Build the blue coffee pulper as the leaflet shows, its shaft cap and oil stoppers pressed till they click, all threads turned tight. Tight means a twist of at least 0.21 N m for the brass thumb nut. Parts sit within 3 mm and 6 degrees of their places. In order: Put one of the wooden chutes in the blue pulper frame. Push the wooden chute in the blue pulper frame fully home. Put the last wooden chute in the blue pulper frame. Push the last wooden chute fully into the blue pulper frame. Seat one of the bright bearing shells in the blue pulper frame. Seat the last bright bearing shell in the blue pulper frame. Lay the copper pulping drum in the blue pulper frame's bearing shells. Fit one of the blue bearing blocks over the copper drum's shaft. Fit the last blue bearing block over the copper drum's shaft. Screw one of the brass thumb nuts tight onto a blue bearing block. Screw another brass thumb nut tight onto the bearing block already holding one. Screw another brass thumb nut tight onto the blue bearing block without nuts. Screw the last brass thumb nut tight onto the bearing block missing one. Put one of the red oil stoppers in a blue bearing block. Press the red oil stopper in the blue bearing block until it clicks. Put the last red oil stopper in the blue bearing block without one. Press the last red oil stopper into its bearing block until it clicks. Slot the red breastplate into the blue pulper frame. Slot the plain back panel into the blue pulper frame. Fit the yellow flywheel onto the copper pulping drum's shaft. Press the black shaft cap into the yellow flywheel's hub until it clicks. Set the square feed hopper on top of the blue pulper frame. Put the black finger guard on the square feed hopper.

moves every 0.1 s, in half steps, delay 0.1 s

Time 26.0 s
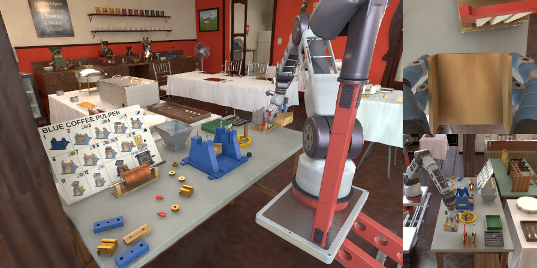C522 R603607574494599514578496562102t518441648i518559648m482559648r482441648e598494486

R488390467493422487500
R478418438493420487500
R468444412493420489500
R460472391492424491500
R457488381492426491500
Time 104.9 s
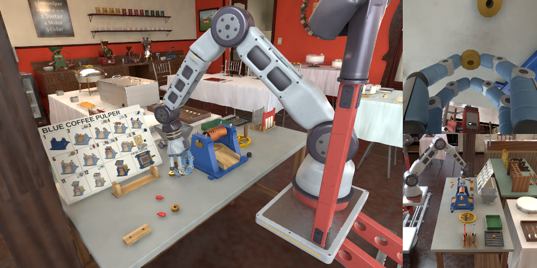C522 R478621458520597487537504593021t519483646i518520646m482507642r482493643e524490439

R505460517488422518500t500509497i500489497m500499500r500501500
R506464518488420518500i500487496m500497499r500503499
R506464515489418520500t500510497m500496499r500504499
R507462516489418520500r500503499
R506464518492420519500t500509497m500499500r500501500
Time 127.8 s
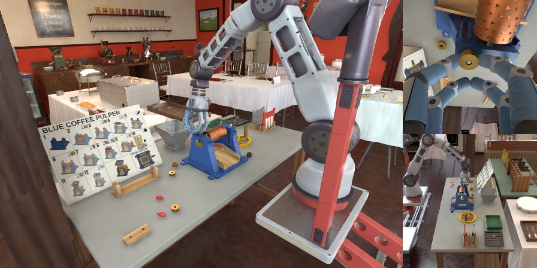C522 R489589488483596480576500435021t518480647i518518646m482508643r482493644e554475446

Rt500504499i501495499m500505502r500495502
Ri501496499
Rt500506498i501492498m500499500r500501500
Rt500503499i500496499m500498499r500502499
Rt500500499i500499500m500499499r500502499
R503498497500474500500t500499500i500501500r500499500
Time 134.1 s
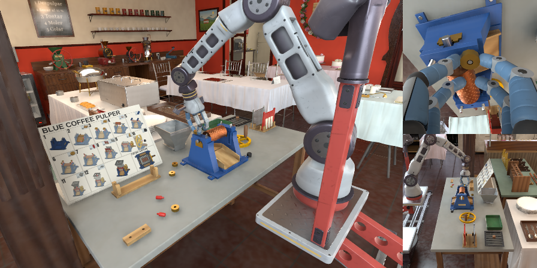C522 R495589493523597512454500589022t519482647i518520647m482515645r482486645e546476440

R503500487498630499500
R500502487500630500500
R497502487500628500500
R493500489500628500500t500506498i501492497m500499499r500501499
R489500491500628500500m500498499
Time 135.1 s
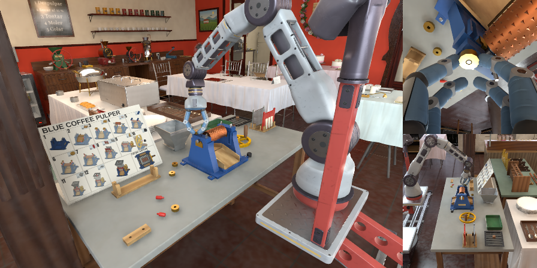C522 R491589487496597474599499483021t518481647i518518647m482512644r482490644e549478448

R492500507502608501500t500510496i501489496m500499499r500501499
R496500505500560500500t500509497i501491497m500502501r500498501
R500500503500520500500t500508498i501492498m500504502r500496502
Ri501493498
Ri501492498
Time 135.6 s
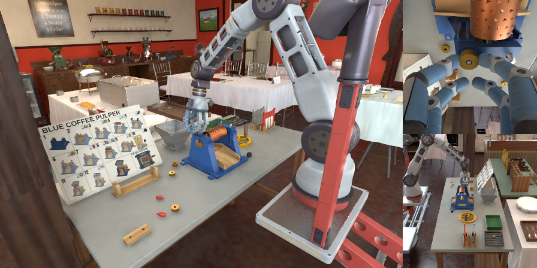C522 R489589488482597481571500430022t518480647i518518647m482511644r482490644e554474445

Rt500506498i501494498m500501500
Rt500502499i500498499m500500499
R501500498500494500500t500499500i500500499m500499500r500501500
R505496497500456500500i500501500m500500499r500500499
R509492495502408501500t500499500i500501500m500501500r500499500
R511490496502378501500i500502500m500502500r500498500
R513490497500372500500t500498499i500503500m500504500r500496500
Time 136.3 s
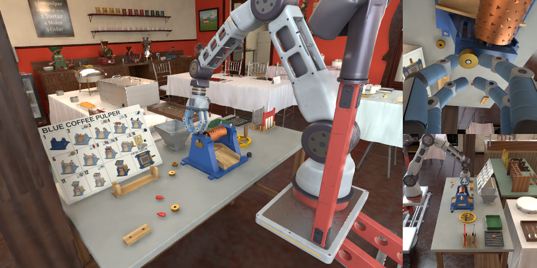C522 R490588488488597477588500453025t518478648i518519647m482512644r482490644e553475447

R513494500498372499500t500496499i500505500m500508501r500491501
R513498503500372500500t500497499i500504500m500509502r500490502
R512500507500372500500t501499500r500491502
R511500509500372500500m500505502
R507500511500372500500r500497501
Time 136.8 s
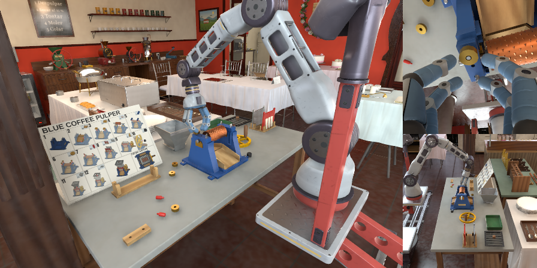C522 R494587488515597479581500559033t518475647i518524647m482521645r482480646e546479448

R507498511500372500500t500501500
R503500513500372500500m500501500
R500500513500372500500r500499500
R497500513500372500500
R496498512500372500500
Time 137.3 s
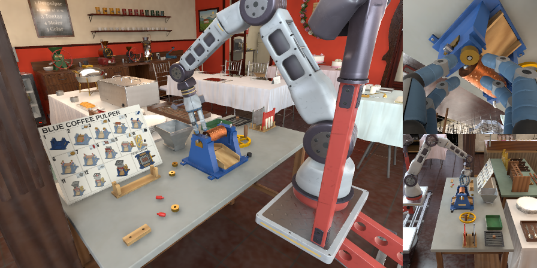C522 R496587492525597501495500600032t519476647i518524647m482523647r482477647e545477442

R491500511500372500500
R488500508502372501500
R488500506502376501500
R487500503500380500500
R489500501500390500500
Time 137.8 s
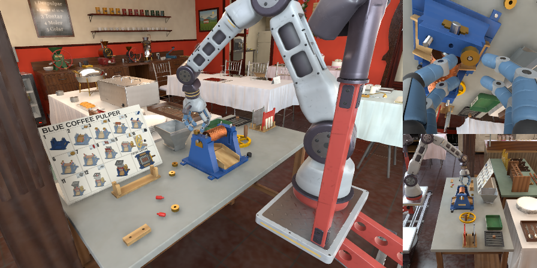C522 R493587495507597525405500530032t519476647i518524647m482524646r482476647e552472436

R490500500500398500500
R491498498500404500500
R491500495500408500500
R492500494500412500500
R495500493500414500500
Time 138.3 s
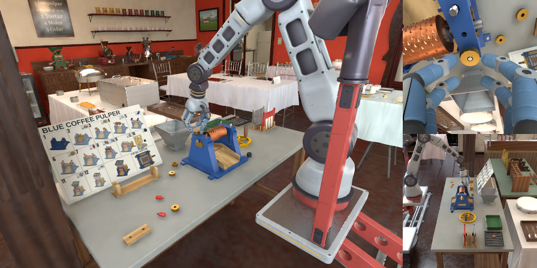C522 R489587495486597522416500445032t519476647i518524647m482524646r482476647e558470435

R495504493500414500500
R496506492499412502500
R496508492500410500500
R498508490500404500500
R499508489500400500500
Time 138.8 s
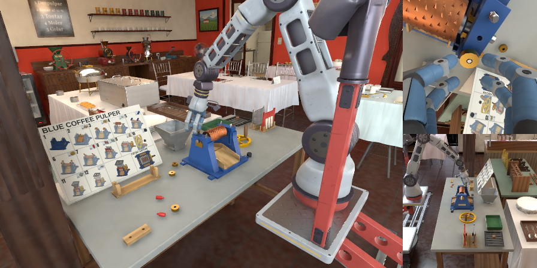C522 R488588492475597506476500403032t519476647i518524647m482524646r482476647e559470438

R501506493500422500500
R501502496500460500500
hold
hold
Rt500501500
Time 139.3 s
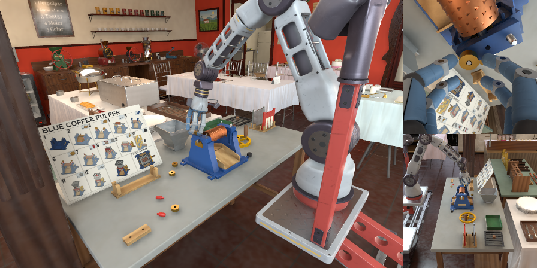C522 R488589490475597493528500404032t519476647i518524647m482524646r482476647e557472442

Rt500505500i500496500m500497500r500504500
Rt500506500i500495500m500495500r500505500
Rt500506500i500495500
R500500500500506500500t500501500i500495500m500495500r500505500
R499500504500540500500t500507497i500492497m500493497r500508497
R499500507500576500500t500514494i500482492m500483493r500517493
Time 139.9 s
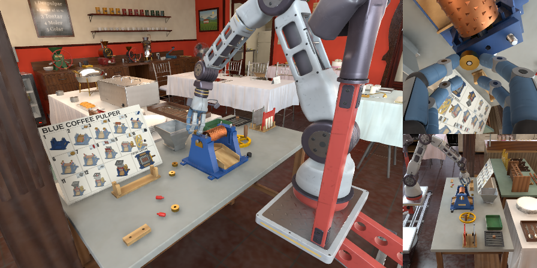C522 R488589490475597494524500403024t519480647i518520647m482518646r482482646e557472442

R500500510500592500500t500518492i500478490m500480491r500520491
R501500508500590500500t500516493i500479491m500486493r500514493
R502498510500588500500t500516494i500480492m500493497r500508497
R504498508500588500500t500515495i500481493m500495498r500506498
R505498507500586500500t500514495i500482493m500496499r500505499
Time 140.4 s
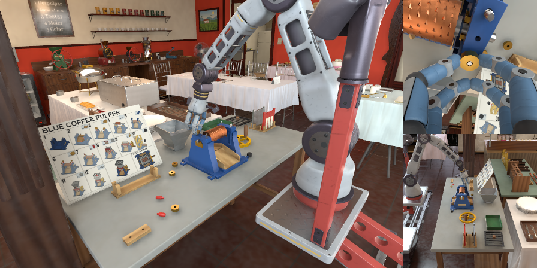C522 R488589493478597512451500413020t518482646i518518646m482506641r482494641e558470437

R506498505500586500500t500512495i500483494m500497499r500503499
R508500506500588500500t500511496i500486495m500499500r500501500
R509500505500590500500t500509497i500488496m500501501r500498501
R510500503500594500500t500507498i500490497m500503502r500497502
R512500502500602500500t500506498i500491497m500504501r500496501
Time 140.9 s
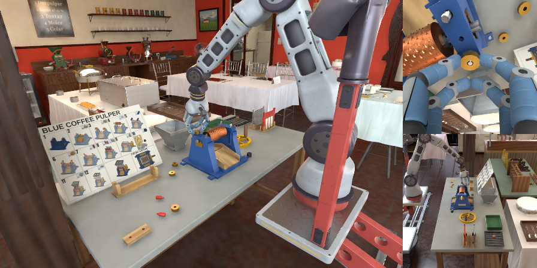C522 R491589495492597524405500470021t518482647i518519646m482508643r482493643e556471435

R512500502500608500500t500505499i500492498m500505502r500495502
R511500499501614498500t500504498i500494498m500505501r500495501
R511500496501616498500i500493498m500503501
R511500493500618500500
R510500490500620500500t500507498i500490497m500498499r500502499
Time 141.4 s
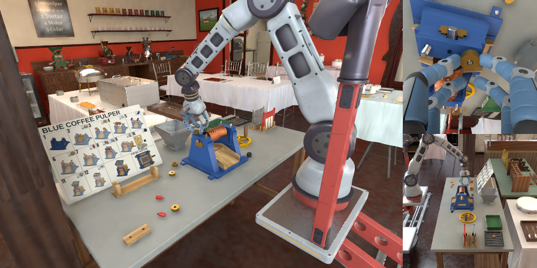C522 R494589494516597521420500560022t518482647i518520646m482513644r482487645e549474437

R509500489498620499500t500511497i500485495m500492497r500508497
R506500489498618499500t500514495i500480492m500488495r500513495
R504500488500618500500t500513495i500481493m500491496r500510496
R500500487500618500500t500510496i500485495m500498500r500502500
R497500487500618500500t500508497i500489496m500502501r500497501
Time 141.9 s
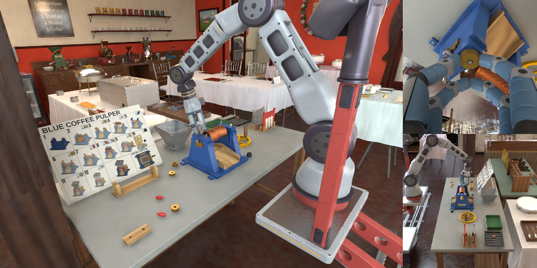C522 R495589491526597498510499599020t518482647i518519646m482507642r482494642e544479443

R496500489499618502500t500506498i500492498m500505502r500495502
R495500491499620502500t500505498i500494498m500506502r500494502
R493500492499600502500m500506502r500495502
R497500495500556500500m500503501
Rt500510497i499491497m500498499r500502499
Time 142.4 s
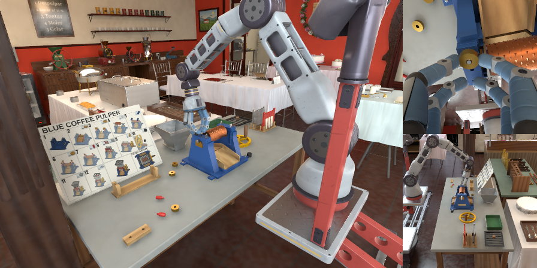C522 R494589488513597478586500552022t518481647i518519646m482513644r482488645e545480448

Rt500513496i499487496m500493497r500507497
Rt500513495i499486495m500492497r500508496
Rt500510496i500489496m500495498r500505498
Rt500504499i500496499m500502501r500498501
R502500501500498500500t500499500i500501500m500505502r500495502
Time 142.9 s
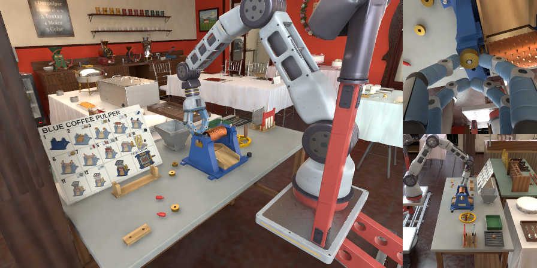C522 R493589488513597478587500549021t518481647i518519646m482507642r482493642e546479448

R503500503500470500500t500499500r500495502
R506500505500436500500t500499500i500501500m500504501r500496501
R508500506500414500500t500499500i500501500m500503501r500497501
R507500508500408500500t500498500i500503500m500504500r500496500
R504500508500408500500t500496499i500504500m500505500r500495500
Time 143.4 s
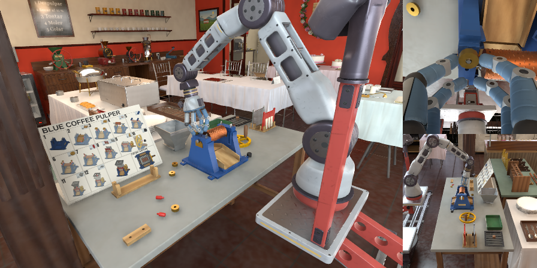C522 R495589489521597485558500582026t518478647i518520646m482513644r482488644e545480447

R502500510500412500500i500504500r500496500
R501500506500442500500t500498500m500505501r500494501
R500500503500474500500i500501500m500505502r500494502
Rt500501500m500506502r500494502
hold
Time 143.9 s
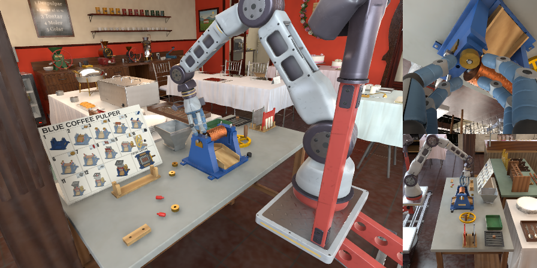C522 R496589491525597497511500599033t518475647i518524646m482520645r482480645e544479444

Rm500503501r500497501
Rt500504500i500498501m500498501r500502501
R499500502t500507500i500494500m500494500r500506500
R497500500t500510500i500491500m500490500r500510500
R497500500t500505500i500493500m500495500r500505500
Rt500500499i500499500m500495500r500505500
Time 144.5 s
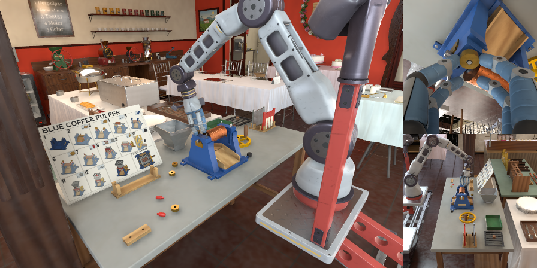C522 R495589491525597497511500599023t518481647i518520647m482516647r482484647e544479444

Rt500507497i500492497m500494498r500506498
Rt500519492i500476489m500479490r500521490
Rt500529486i500463479m500467479r500533479
Rt500532483i500459475m500468478r500533478
Ri500459475m500472481r500529481
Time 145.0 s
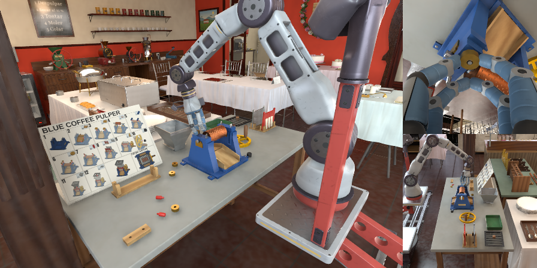C522 R495589491525597497511500599019t518483646i518518646m482505642r482495642e543479444

R499498502500508500500r500528482
R500498500500524500500
R498498499500536500500
R498498496500542500500
R498498496500542500500
R498498496500542500500
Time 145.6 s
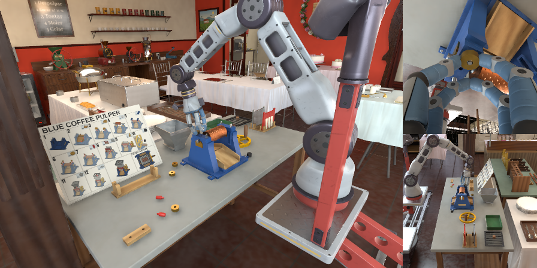C522 R495589490525597492530500595019t517483646i518518646m482505642r482495642e543480446

R498498499500542500500
R497500497500542500500
R498500499500536500500
R498498499
R500498500500508500500
